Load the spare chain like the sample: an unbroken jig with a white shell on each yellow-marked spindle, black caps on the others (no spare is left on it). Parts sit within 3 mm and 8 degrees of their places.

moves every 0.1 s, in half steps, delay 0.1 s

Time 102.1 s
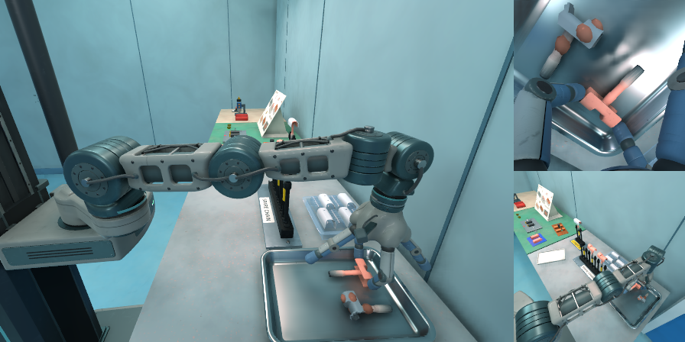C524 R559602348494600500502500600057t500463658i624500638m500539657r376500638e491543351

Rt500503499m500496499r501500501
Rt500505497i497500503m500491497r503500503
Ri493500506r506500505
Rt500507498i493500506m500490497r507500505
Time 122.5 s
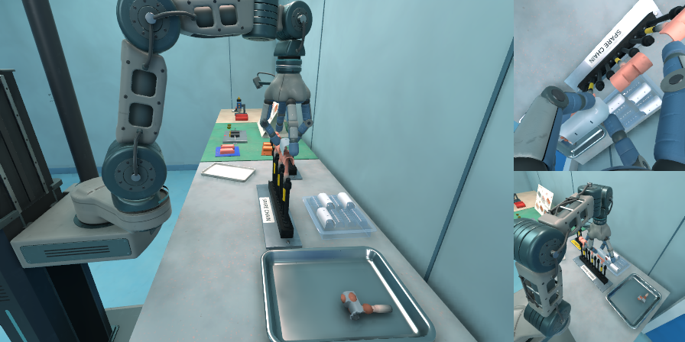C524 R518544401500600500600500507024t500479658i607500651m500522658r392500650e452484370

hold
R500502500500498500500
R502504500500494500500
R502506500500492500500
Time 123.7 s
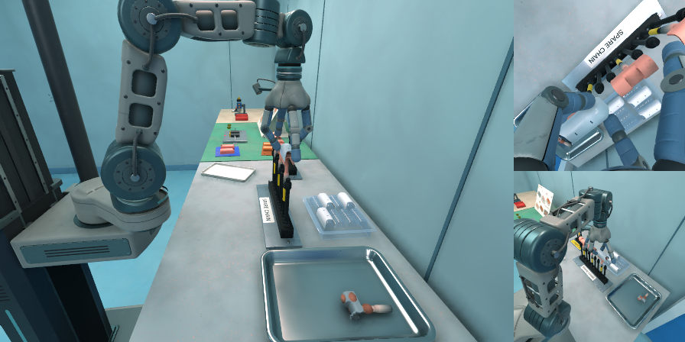C524 R518548401500600500599500511024t500479658i607500651m500522658r392500650e453484370

R500512500
R500510498
R500510498
R500508500
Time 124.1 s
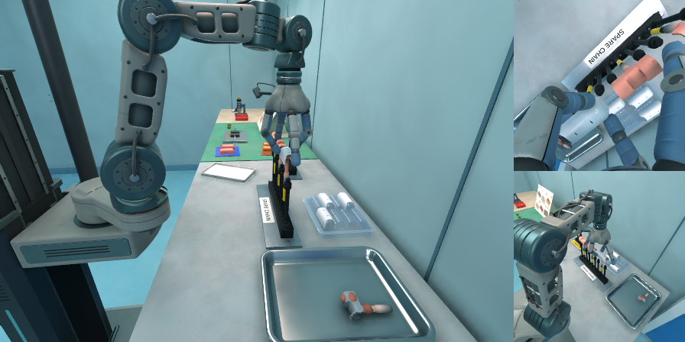C524 R518551401500600500599500511024t500479658i607500651m500522658r392500650e453484370

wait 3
Rt500502499m500496498
Rt500501500m500501500
Rt500498500m500502500
Rt500496500m500504500
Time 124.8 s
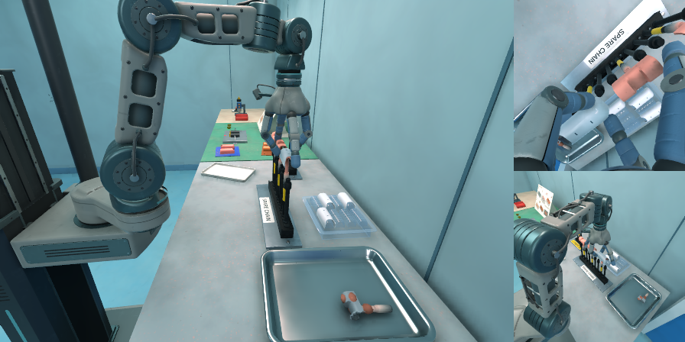C524 R518552401500600500599500511025t500479658i607500651m500523658r392500650e453484370

Rt500493500i505500497m500505500r495500497
Ri511500493r490500493
Rt500497500i513500491r488500491
Ri510500492r489500492
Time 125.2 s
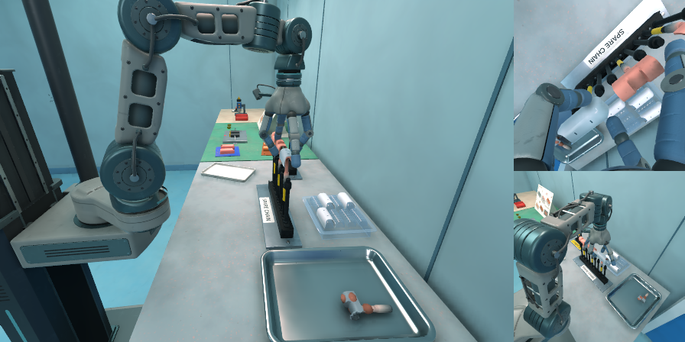C524 R518552401500600500599500511036t500472658i611500648m500528658r388500648e453484370

Ri507500494r493500494
Ri505500496r495500496
hold
Ri502500498
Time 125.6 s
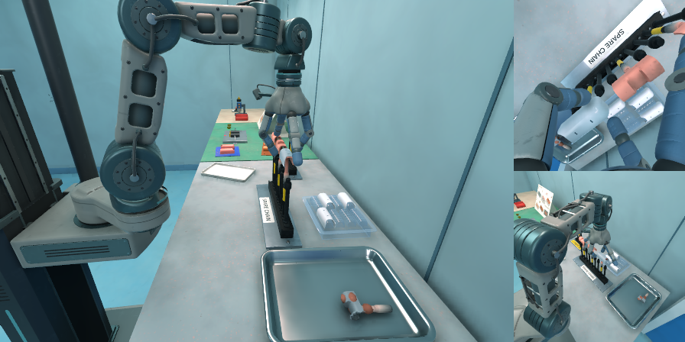C524 R518552401500600500599500511038t500472658i622500640m500529658r377500639e453484370

hold
R500498500t500507500m500493500
R498480500t500506499m500494498
R500460500t500513494i498500502m500481491r502500502
R512450500t500506500i500500499m500494500r500500499
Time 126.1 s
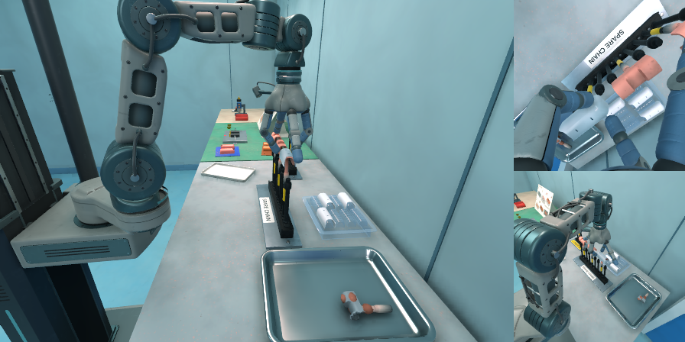C524 R518549401500600500599500511026t500478657i624500638m500523657r376500639e453484370

R528452500t500502502m500499502
R556476503t500499503m500503504
R582504505t500501500m500499501
R603534504500502500500t500512494i498500501m500484492r502500501
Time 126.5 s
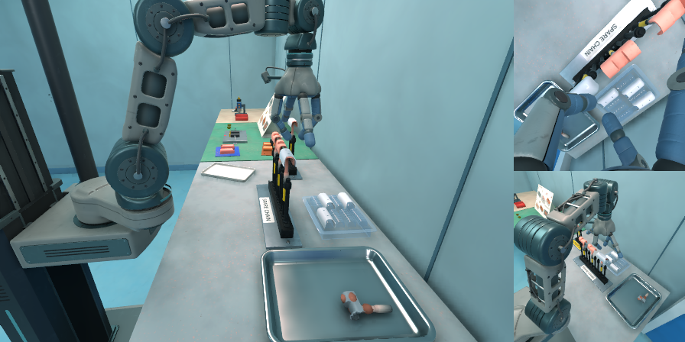C524 R526541401500600500599500511017t500482658i624500638m500518657r376500638e458485373

R611552504500504500500t500502500i500500499m500497500r500500499
R611562504t500505498i498500502m500491496r502500502
R609570505500502498500t500495502i502500499m500506503r498500499
R605576505500502498500t500497502m500505503
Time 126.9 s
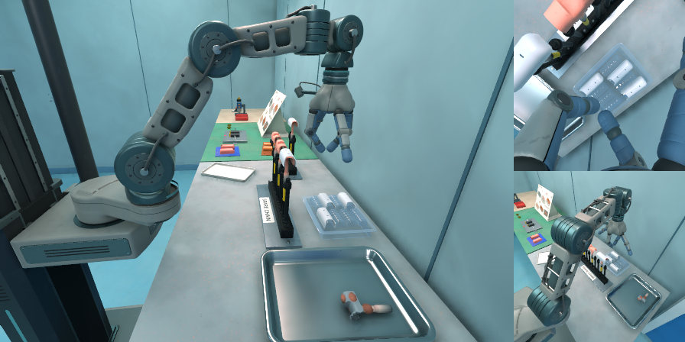C524 R548552402499600500600501509002t500488655i623500639m500509654r377500639e478494381

R599580504
R586582504
R568576505
R540560502e529540519
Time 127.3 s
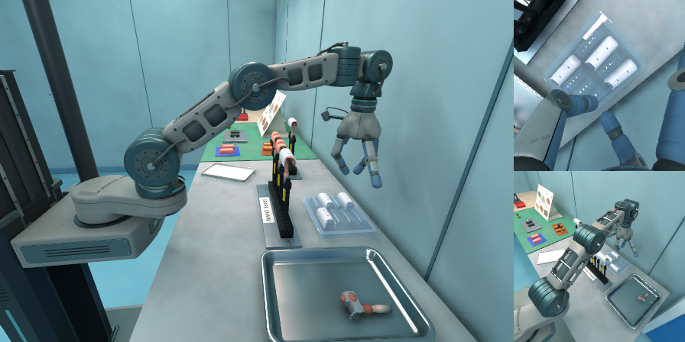C524 R567569403499600500600501508011t500484658i624500638m500515657r376500638e496511388

R516544501e506508511
R504522501
R500508498
hold
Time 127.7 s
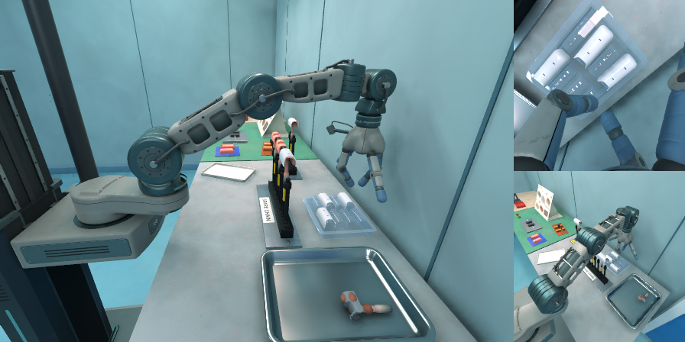C524 R571576403499600500600501508011t500484658i624500638m500515658r376500638e500516391

hold
hold
R499520504500504500500
R499542506
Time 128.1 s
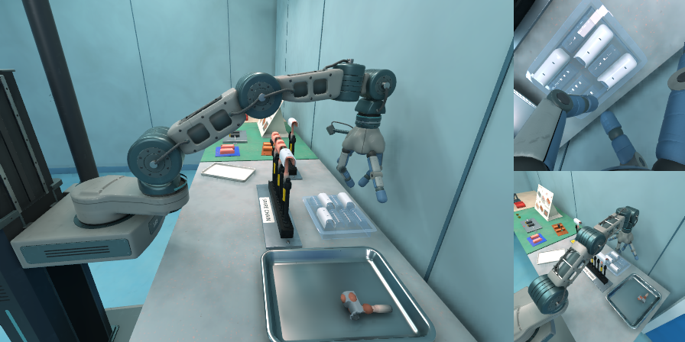C524 R571577403500600500600500508011t500484658i624500638m500515658r376500638e500516391

R499560506500504500500
R499566504500504500500
R500560502
R500548502
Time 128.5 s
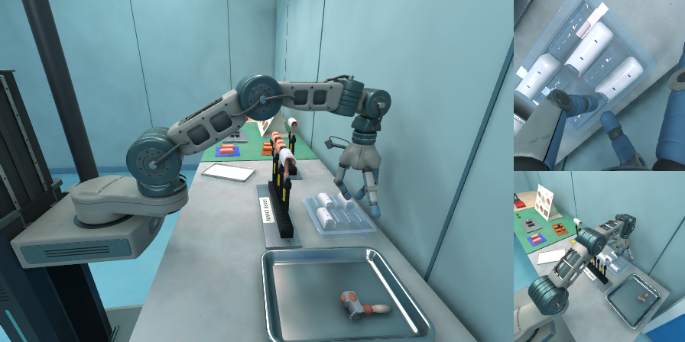C524 R570589404499600500600501505011t500484658i624500638m500515658r376500638e500517391

R500526500
hold
hold
hold
R500500500
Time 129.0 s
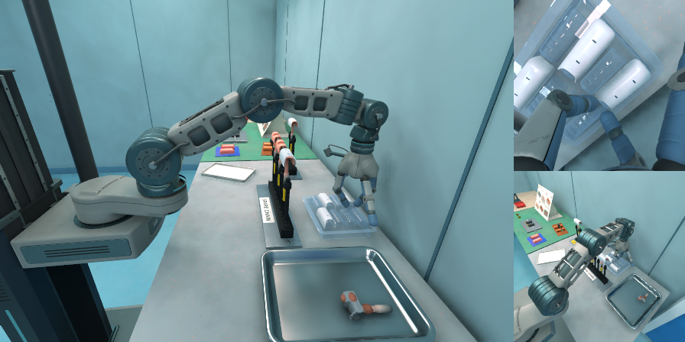C524 R570594404500600500600500505011t500484658i624500638m500515658r376500638e501518391

R499500506
R499500520
R499500532
R499500534
R500500524
